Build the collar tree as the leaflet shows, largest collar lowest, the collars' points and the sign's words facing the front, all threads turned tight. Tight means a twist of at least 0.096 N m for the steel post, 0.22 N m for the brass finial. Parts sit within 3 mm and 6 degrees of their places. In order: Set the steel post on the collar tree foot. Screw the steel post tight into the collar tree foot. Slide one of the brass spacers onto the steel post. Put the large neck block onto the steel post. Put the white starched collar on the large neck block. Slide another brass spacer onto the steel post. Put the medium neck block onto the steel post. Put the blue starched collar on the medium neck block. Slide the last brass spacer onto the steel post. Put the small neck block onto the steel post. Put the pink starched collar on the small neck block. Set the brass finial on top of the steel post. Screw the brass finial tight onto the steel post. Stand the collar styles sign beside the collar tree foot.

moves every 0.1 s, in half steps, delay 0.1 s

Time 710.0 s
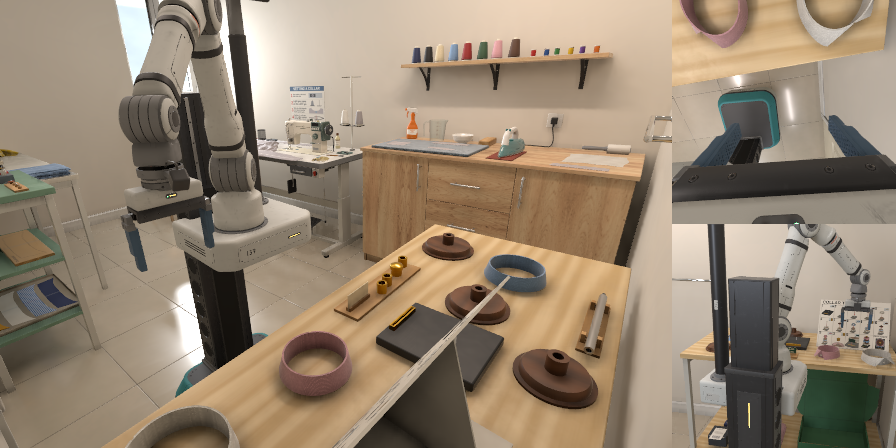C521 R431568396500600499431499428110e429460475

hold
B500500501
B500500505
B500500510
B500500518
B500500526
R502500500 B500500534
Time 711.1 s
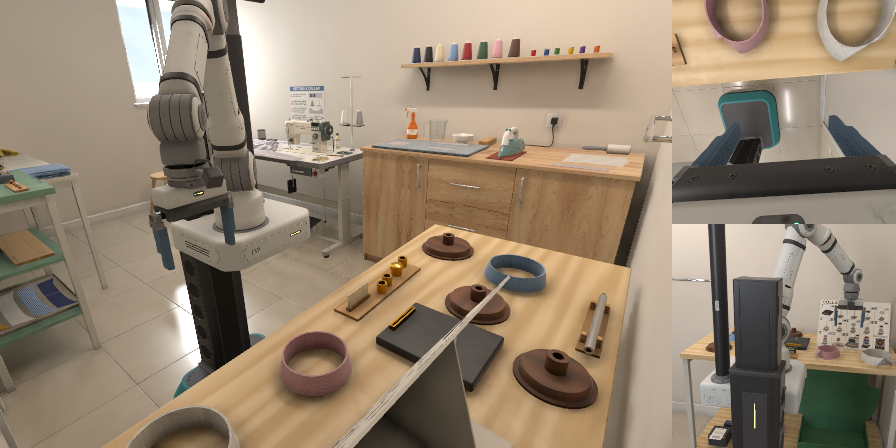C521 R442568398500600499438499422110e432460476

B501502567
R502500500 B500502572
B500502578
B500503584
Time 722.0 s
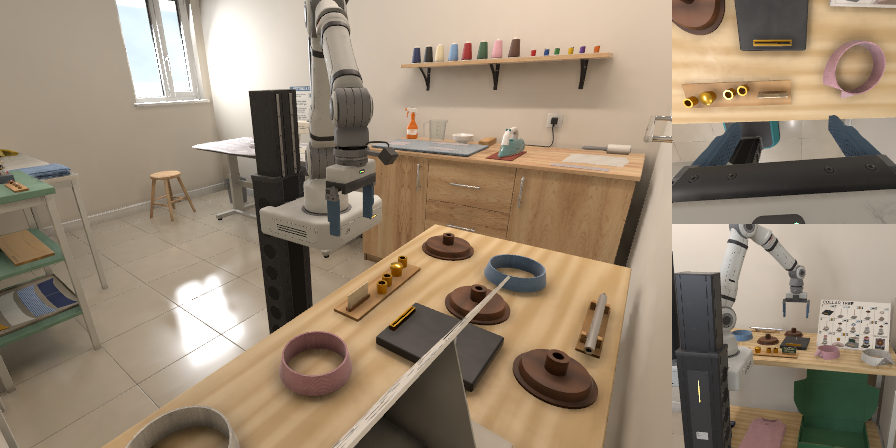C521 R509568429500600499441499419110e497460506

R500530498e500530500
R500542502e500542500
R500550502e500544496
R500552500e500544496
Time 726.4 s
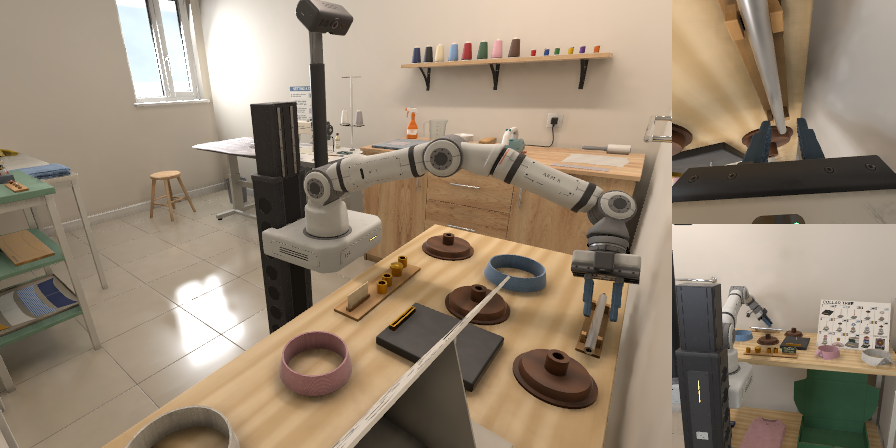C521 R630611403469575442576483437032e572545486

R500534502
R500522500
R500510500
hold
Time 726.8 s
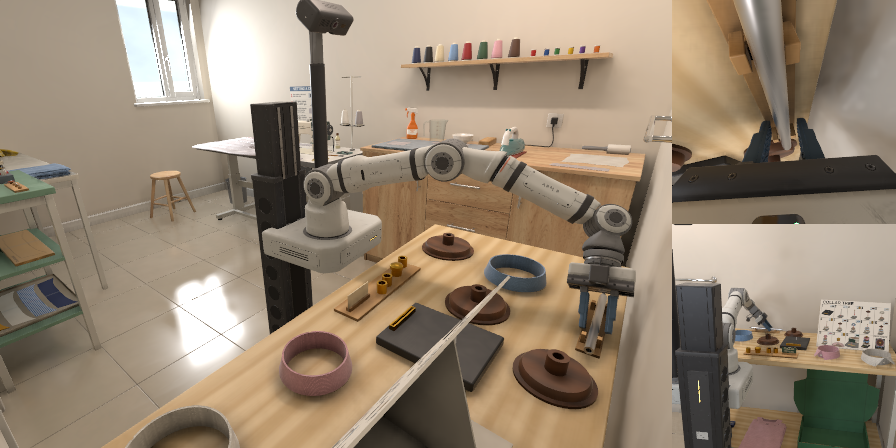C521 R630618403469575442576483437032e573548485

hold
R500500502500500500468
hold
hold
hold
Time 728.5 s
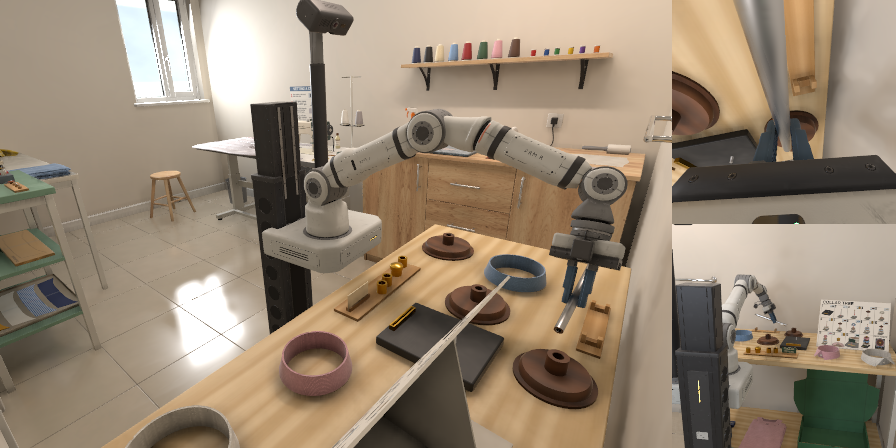C521 R612601402478593470568493427016e560529481

R406464499557516451500
R410468499552518447500
R410470497548518443500
R408472493542522440500
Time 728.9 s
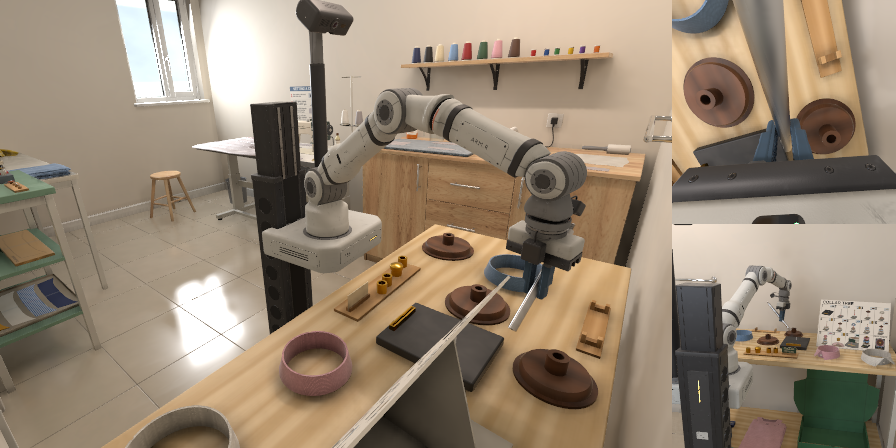C521 R593594402512599510559501419016e539516472

R405472488536526437500
R399474486530530439500
R397476482524534444500
R409484483519532456500
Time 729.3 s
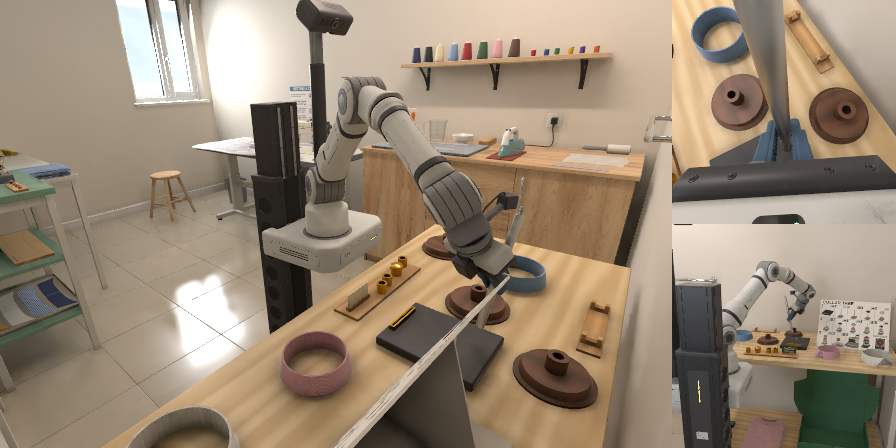C521 R572589399555579526542500409016e517509466

R429494487511524469500
R455514491506514482500
R476526496
R490522499
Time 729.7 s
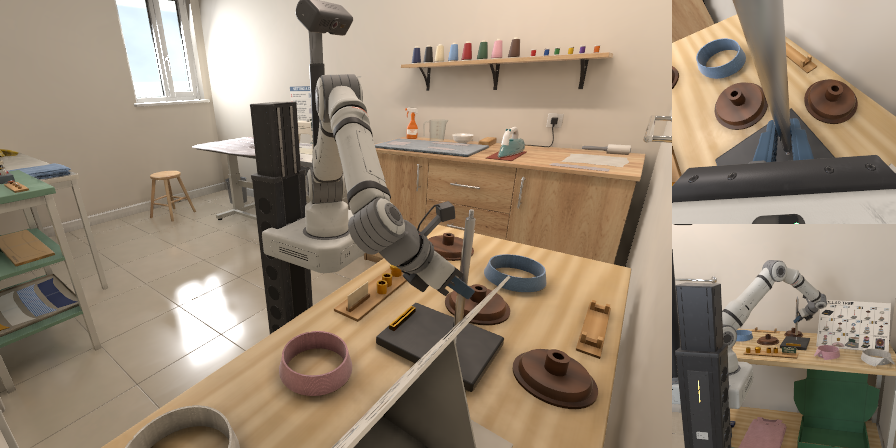C521 R559590396574564521528500404016e504508465

hold
hold
hold
hold
R502498502
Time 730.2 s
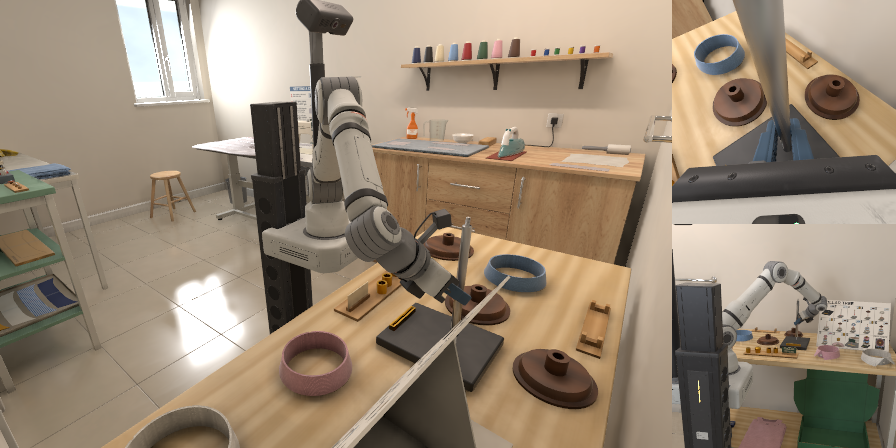C521 R559592396573565521528500404016e503509463

hold
R502502500
R500506500
R500508500
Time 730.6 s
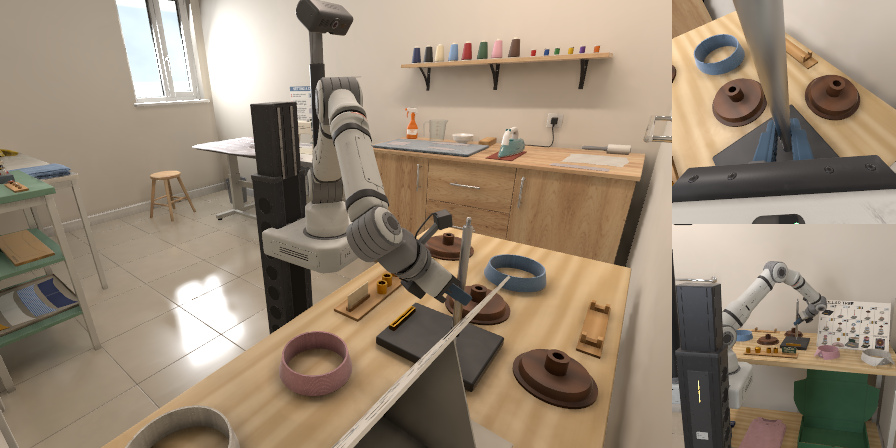C521 R559592396573565521528500404016e503509463

R500506500
R498506500
R500508500
R500508502
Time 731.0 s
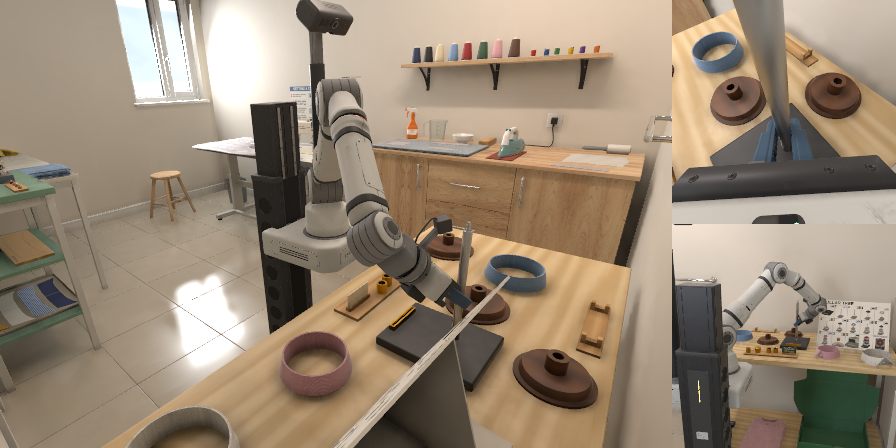C521 R559594396573565521528500404016e504510463

R500506502
hold
R498500500502500498500
hold
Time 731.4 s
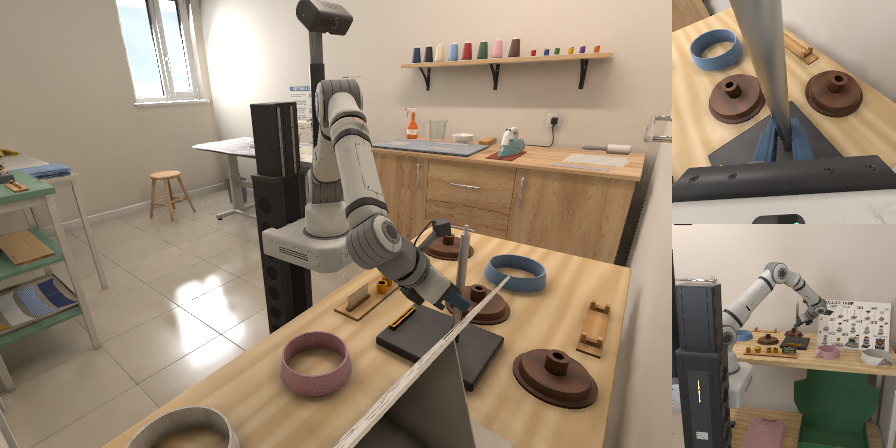C521 R559596396573565521528499404016e504510462

hold
R502500500502502500514
hold
hold
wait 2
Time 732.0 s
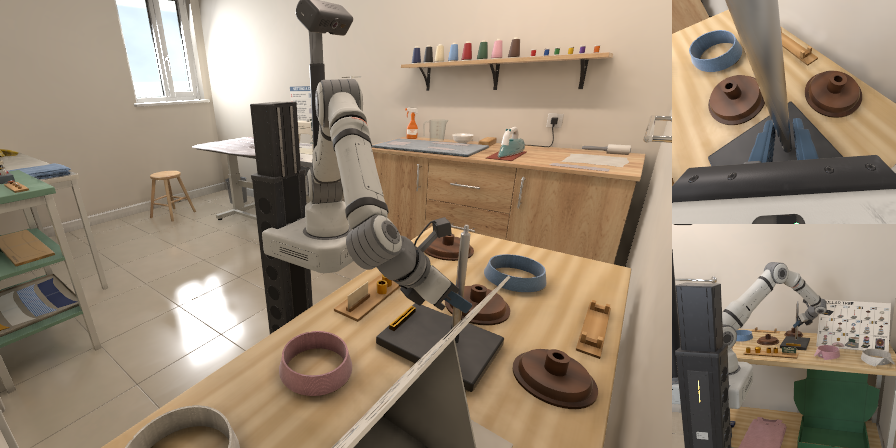C521 R559595396574565521527500404027e504510462

R498500500
R498496500
R500478500500500502500
R500454500498500504500
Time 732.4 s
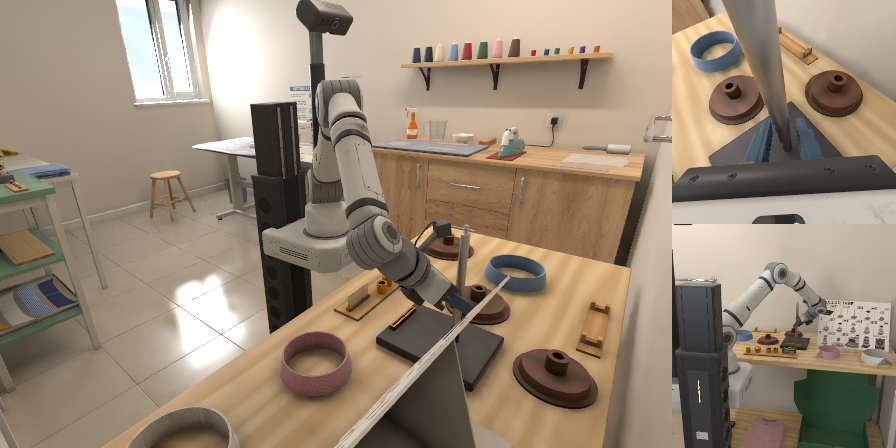C521 R559595396573564521527500404030e504510462

R500424500497498510500
R498404498496500518500
R498412498490500535500
R496432500485498553500
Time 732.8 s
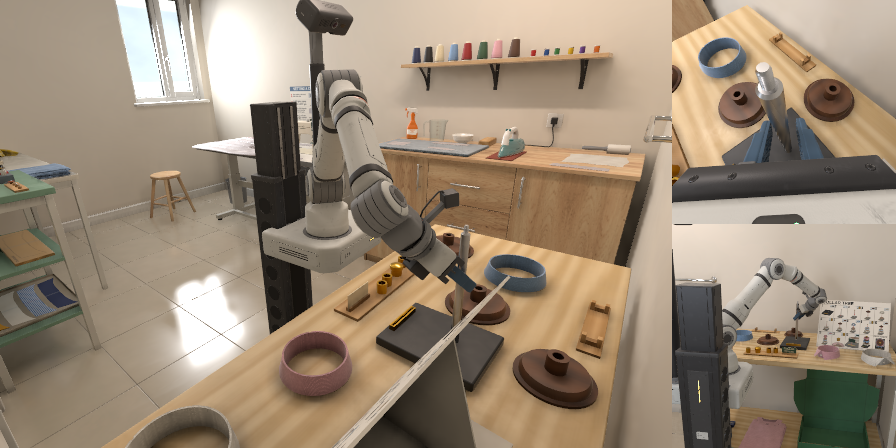C521 R559581396569570520528500404030e504504468

R498456500482498562500
R496472498482500562500
R496484498484500561500
R494490497484500557500
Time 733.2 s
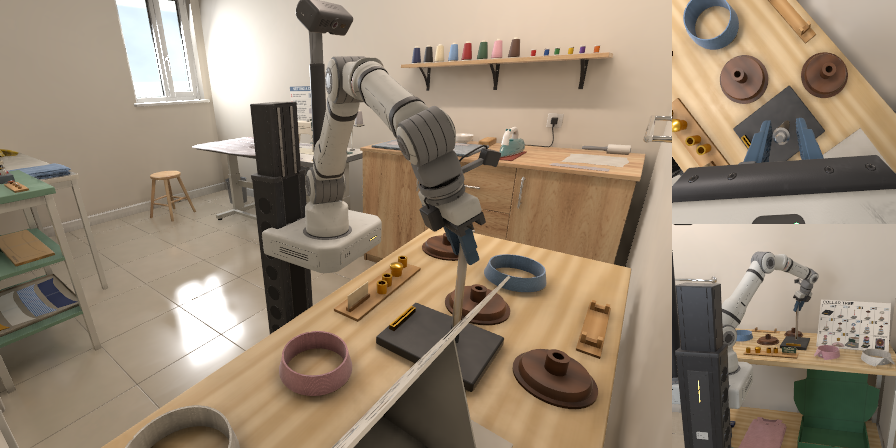C521 R558570396534593510528500404030e511498477

R496494498487498545500
R498494500491498531500
R498498500494500516500
R500500500
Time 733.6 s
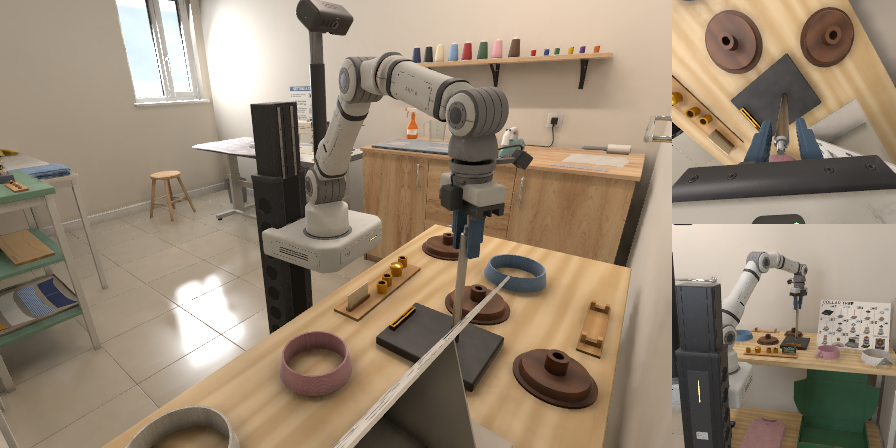C521 R557568396502600501528500404030e518499479

hold
hold
hold
hold
R498502502500500500493
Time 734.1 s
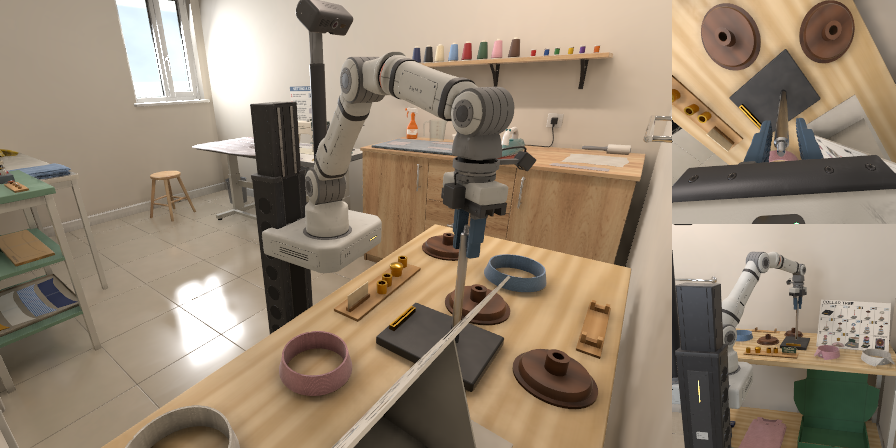C521 R557569396500600500528500404030e519499479

R497502506500500500470
R498502504
hold
hold
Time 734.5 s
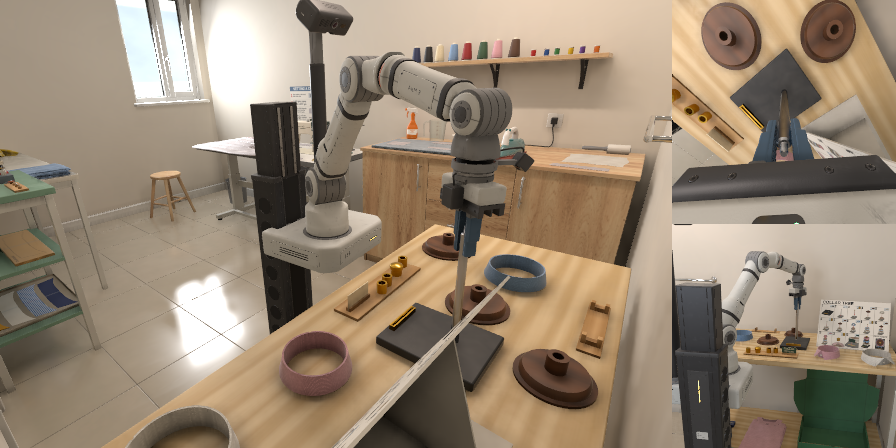C521 R557569396500600499528499404016e518498480

R500500502502506500500
R500500500502544500500
R500500502502584500500
R498500502502602500500
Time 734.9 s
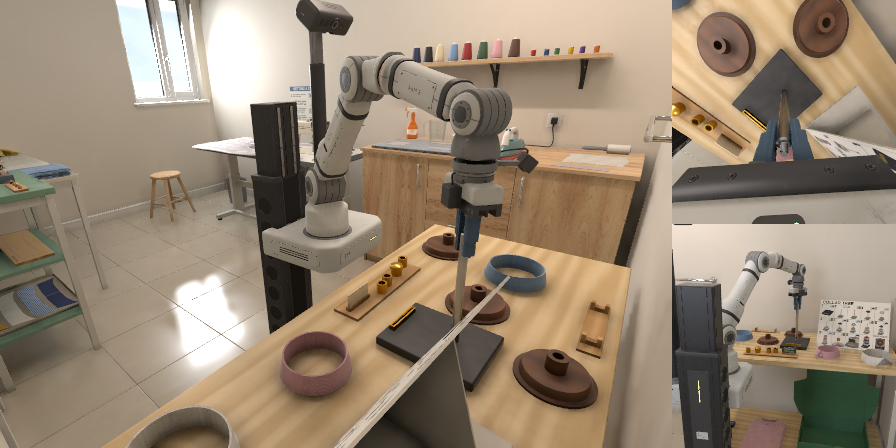C521 R557569396500600500506499400016e518498480

R500500502502606502500
R500500502502608502500
R500500502500608500500
R500500502500608500500
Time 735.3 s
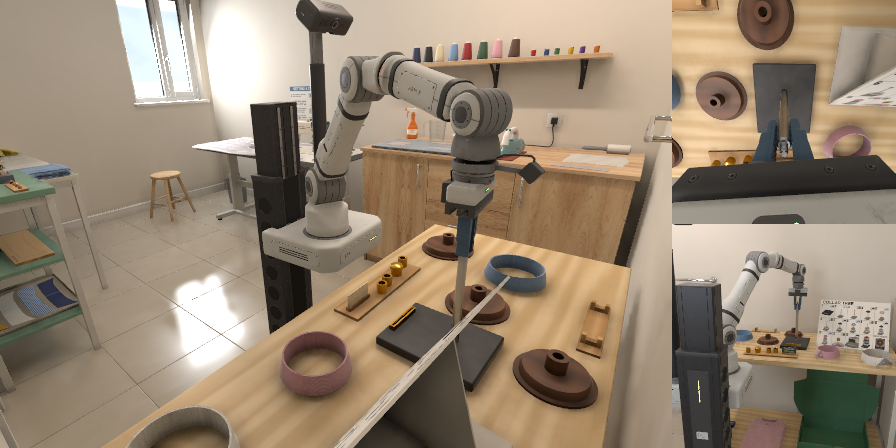C521 R557569396500600500434500425016e518498480

R500500502500606500500
R500500502500606502500
R500500502500608502500
R500500502500608502500
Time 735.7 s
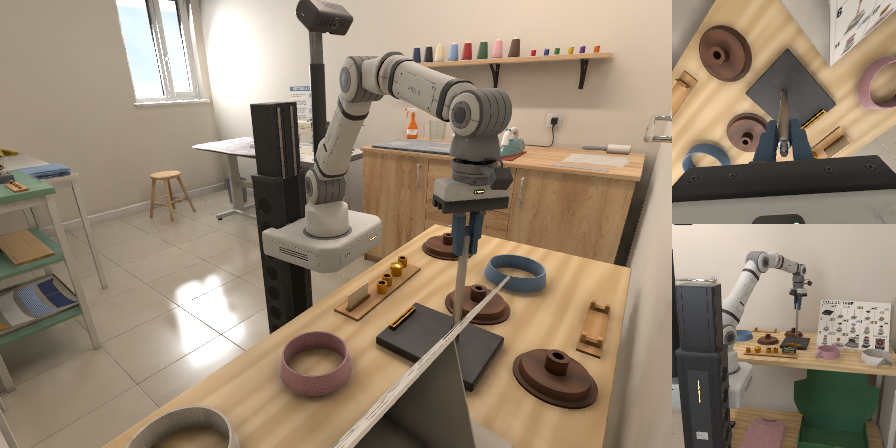C521 R557569396500600500400500493016e518498480

R500500502500608502500
R502500502500608502500
R502500502500606502500
R502500502500606502500
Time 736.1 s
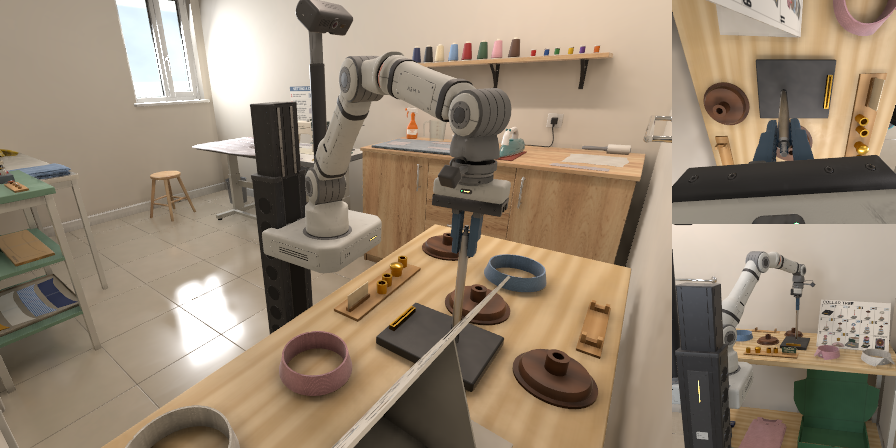C521 R557569396501600500425501566016e518498480

R502500502500608502500
R502500502500608502500
R502500502500606502500
R502500502500606502500
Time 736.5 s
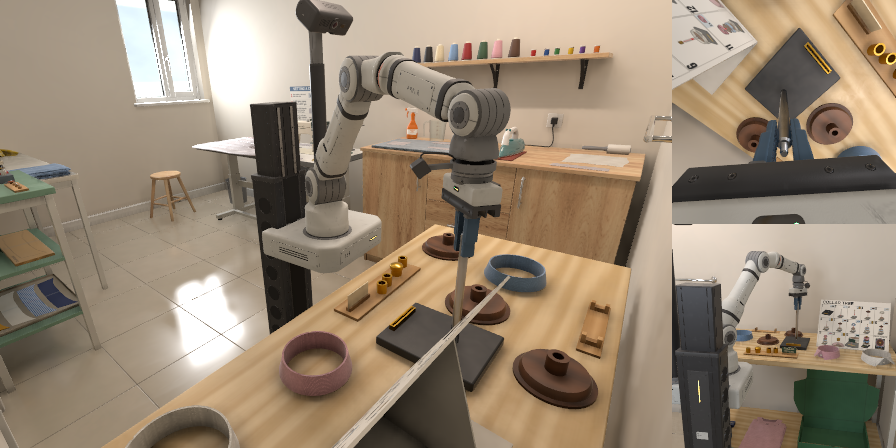C521 R556569396501600499494501600016e518498480

R502500500500608502500
R502500500500608502500
R502500500500600502500
R502500500502564502500
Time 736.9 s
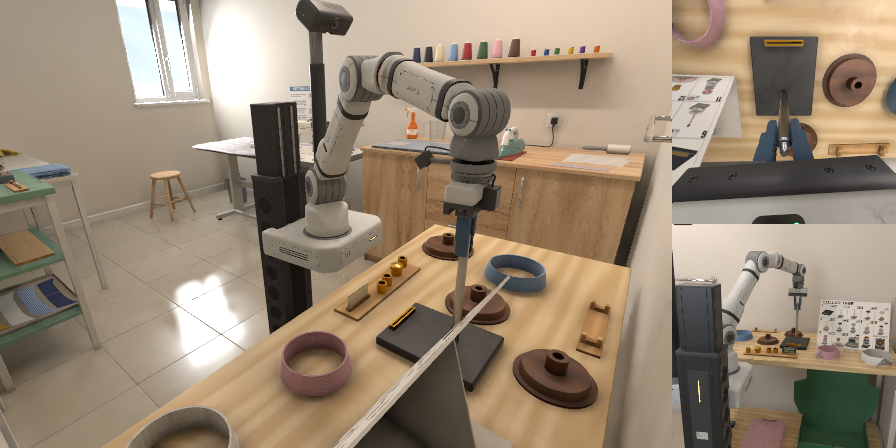C521 R556569396501600499566500575016e518498480

hold
hold
hold
R502500500500500500510
R502500500500500500508
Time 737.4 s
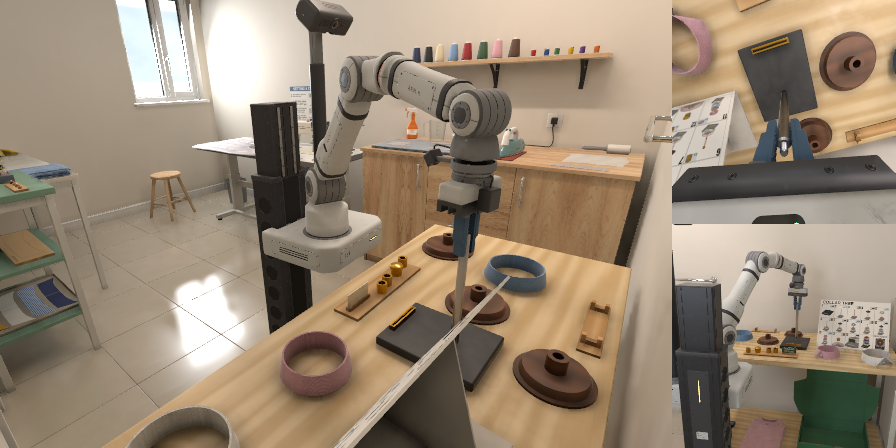C521 R556569397500600500579500561016e518498480

hold
hold
R498500500500474500500
R500500500500430500500
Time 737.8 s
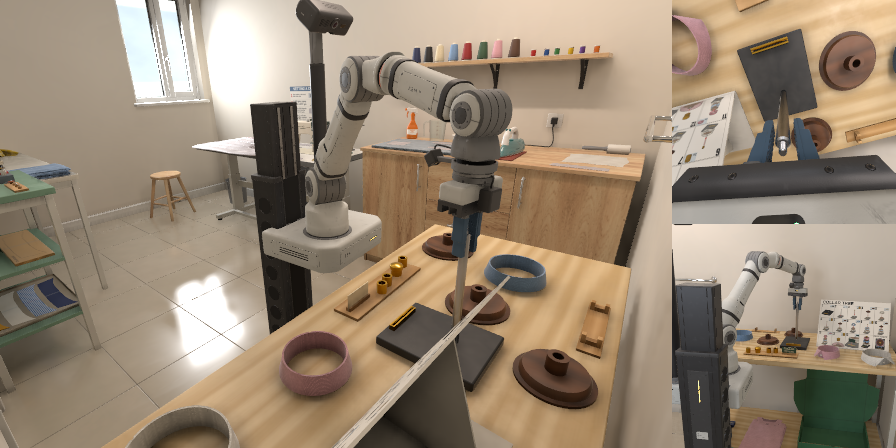C521 R557569397500600500578500562024e518498480

R500500500500398500500
R500500500500388500500
R500500500502386500500
R500498500502386500500
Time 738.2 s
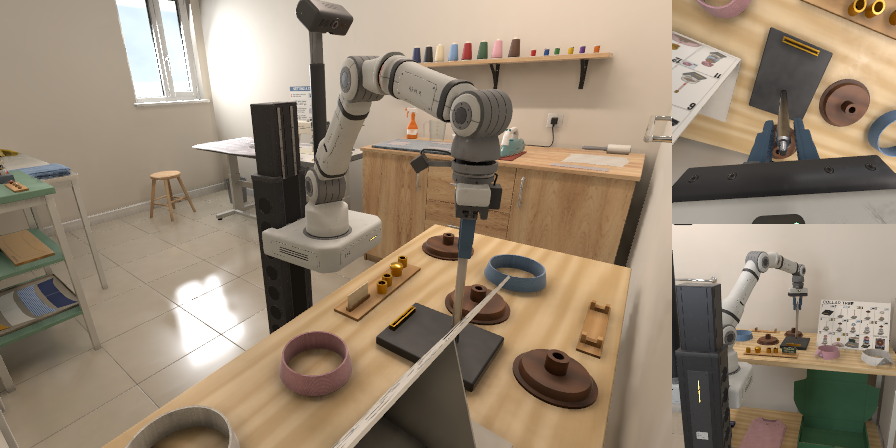C521 R557569396500600499517501599024e519498480

R500498500500388498500
R498498500500388498500
R498500500502386500500
R500502500502386500500
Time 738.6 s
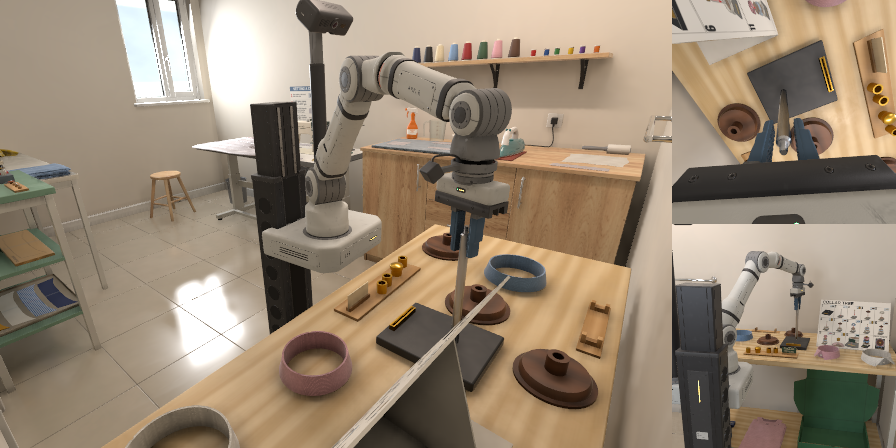C521 R557569396500600499439501579024e518498480

R502500500500386498500
R500498500500386498500
R500498500500388500500
R500500500502388500500
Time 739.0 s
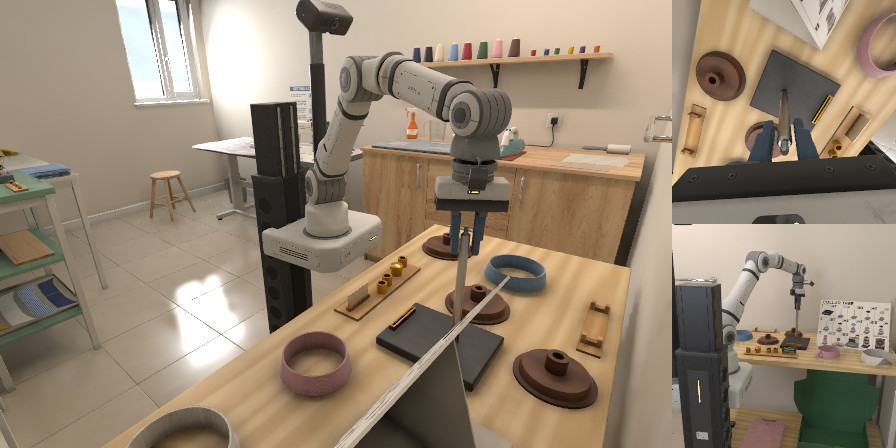C521 R557569396500600500400500508024e518498480

R500500502502386500500
R498500500500386498500
R500500500500386498500
R500498500500386500500
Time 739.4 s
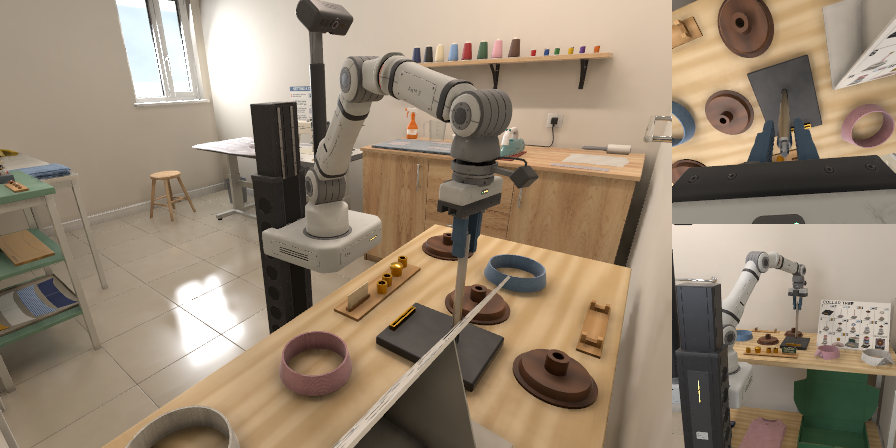C521 R557569396501600500427500431024e518498479

R500500500500386500500
R500500500500388500500
R500500500500388500500
R500500500500386500500
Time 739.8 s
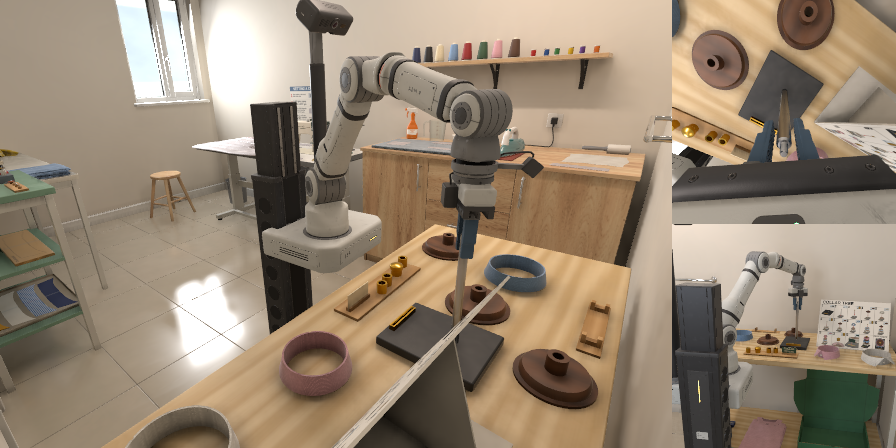C521 R557569396500600500501500400024e519498479

R500500502502386498500
R498498502502386498500
R500498500500388500500
R500500500500388500500
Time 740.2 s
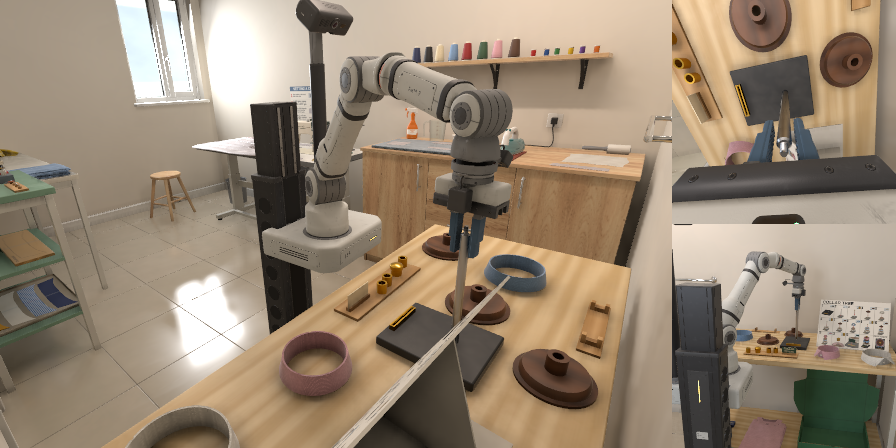C521 R557569396500600500575500434024e519498479

R500500500500386498500
R498500500500386498500
R500498500500412500500
R502500500500456500500
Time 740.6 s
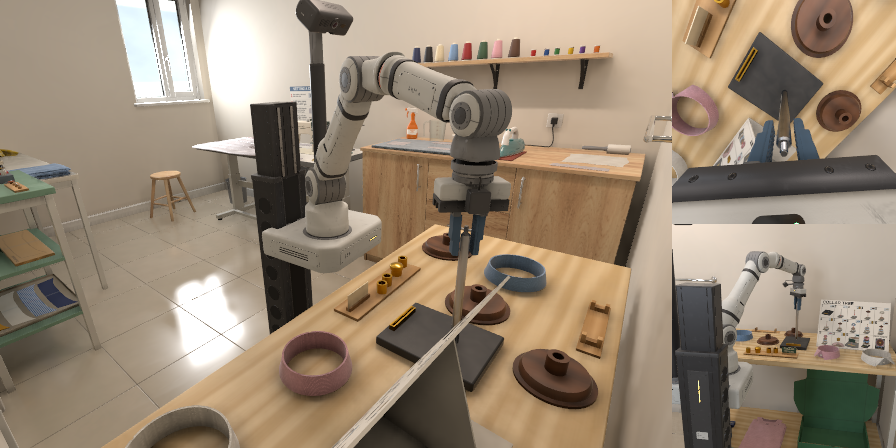C521 R557569396500600500600500509024e518498480

hold
R498500500
R498498500500500500476
hold
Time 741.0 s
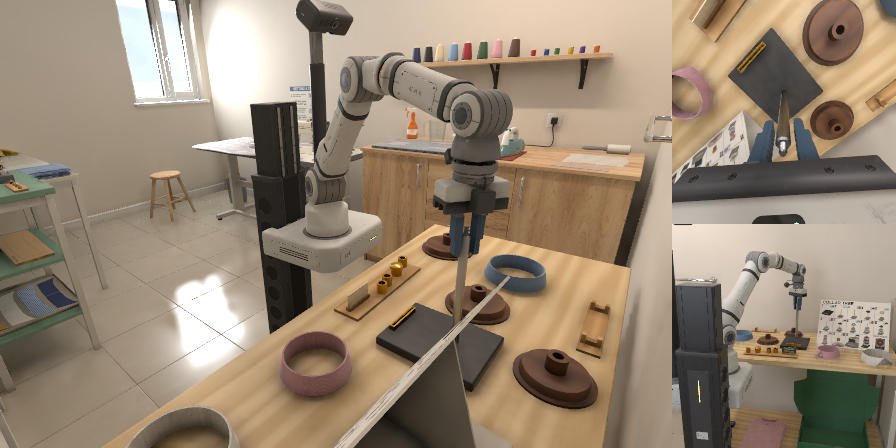C521 R557569396500600500598500520024e519498479

hold
hold
hold
hold
R500500500500526500500
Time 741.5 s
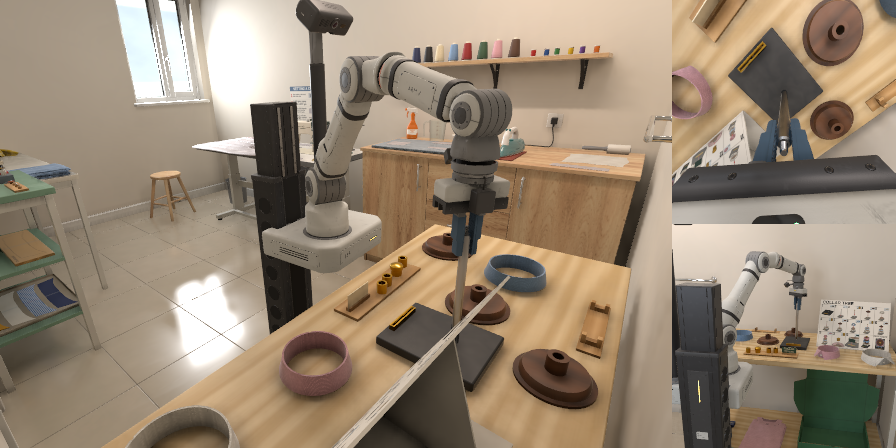C521 R557569396500600500598500520016e518498479

R500500500500570502500
R500500502500600502500
R500500502500612502500
R500500500500614502500
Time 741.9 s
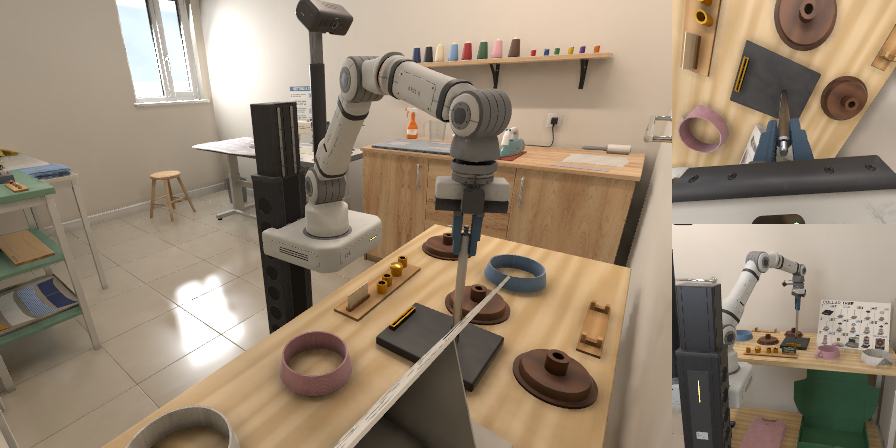C521 R557569396501600500595499468016e518498479

R500500500500614502500
R500500500500612502500
R500500502500612502500
R500500502500614502500
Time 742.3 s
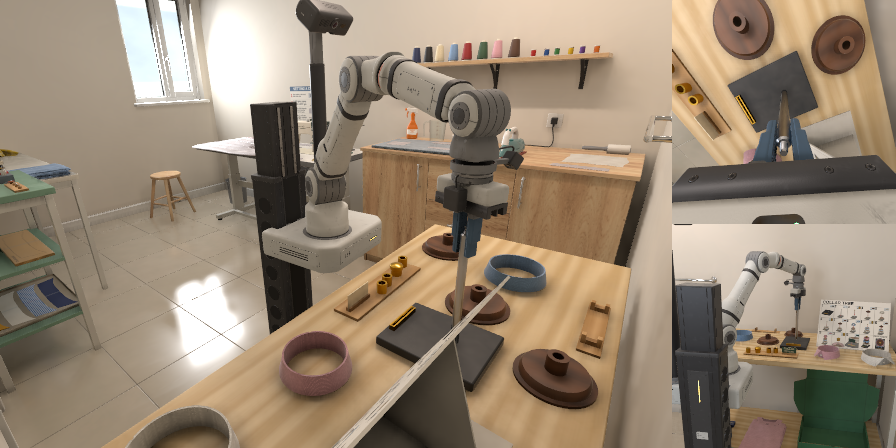C521 R557569396501600500540499408016e518498480

R500500500502614502500
R500500500502614502500
R500500502502614502500
R500500502502614502500
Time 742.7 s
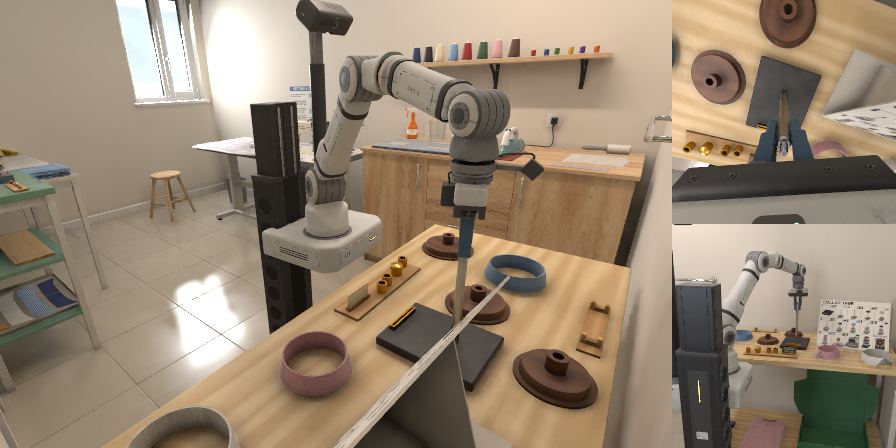C521 R557569396501600499459500409016e518498480

R500500502502614502500
R500500502502614502500
R500500500502612502500
R500500500500612500500
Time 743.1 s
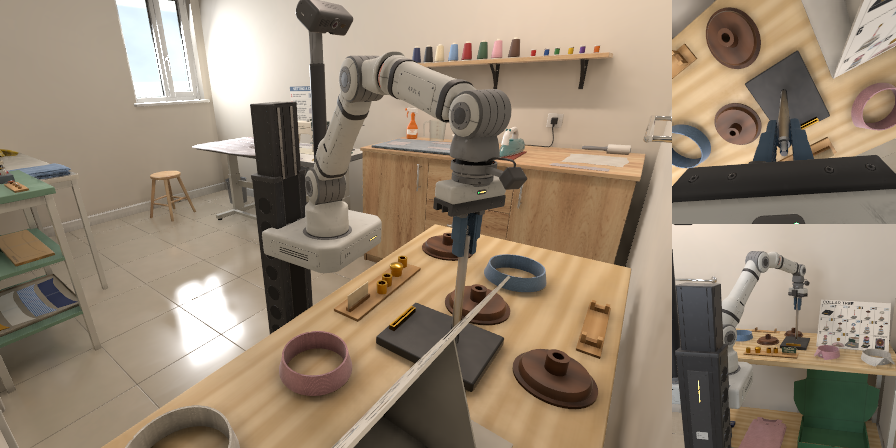C521 R557569396500600499405500469016e518498480

R500500500500614500500
R500500500500614502500
R500500500500614502500
R500500500500614502500
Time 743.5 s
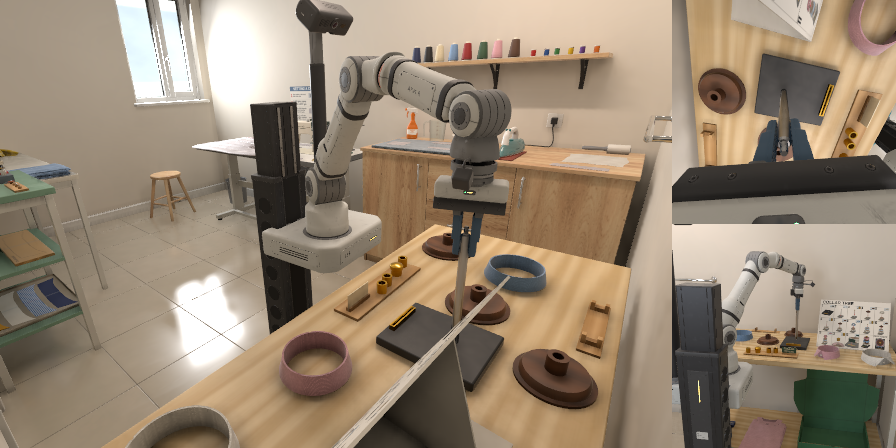C521 R557569396501600500413501550016e518498480

R500500500500614502500
R500500502500614502500
R500500502500612502500
R500500500500612502500
